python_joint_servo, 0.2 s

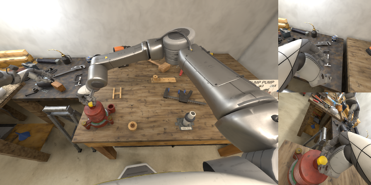R joints 94 18 -89 86 -102 40 -153, 502 221 207, 0 -1 -100, 39 92 -1, 20, tips 16 32 134, 26 69 135, 7 68 134, -11 44 65. L joints 42 81 -58 70 -49 25 -171, 717 510 241, 27 -58 -76, -91 -42 0, 31, tips 15 -27 134, 25 -74 135, 7 -74 135, -11 -44 71. Torso joints 893. Base. Camera 134 -7 688, 65 -9 -76, -14 -99 0
right.servo_j([1.634, 0.318, -1.550, 1.507, -1.779, 0.703, -2.662])
right.gripper.move(0.020)
right.move_thumb(0.016, 0.032, 0.134)
right.move_index(0.026, 0.069, 0.135)
right.move_middle(0.007, 0.068, 0.134)
right.move_ring(-0.011, 0.044, 0.065)
left.servo_j([0.729, 1.411, -1.017, 1.216, -0.862, 0.436, -2.992])
left.gripper.move(0.031)
left.move_thumb(0.015, -0.027, 0.134)
left.move_index(0.025, -0.074, 0.135)
left.move_middle(0.007, -0.074, 0.135)
left.move_ring(-0.011, -0.044, 0.071)
torso.move(0.893)
base.move(0.000, 0.000, 0.000)

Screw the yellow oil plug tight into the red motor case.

right.servo_j([1.581, 0.307, -1.463, 1.533, -1.910, 0.821, -2.533])
right.gripper.move(0.005)
right.move_thumb(0.016, 0.045, 0.130)
right.move_index(0.025, 0.064, 0.133)
right.move_middle(0.007, 0.065, 0.133)
right.move_ring(-0.011, 0.045, 0.063)
left.servo_j([0.727, 1.413, -1.015, 1.216, -0.859, 0.437, -2.994])
left.move_middle(0.008, -0.074, 0.136)
left.move_ring(-0.011, -0.044, 0.070)
torso.move(0.892)
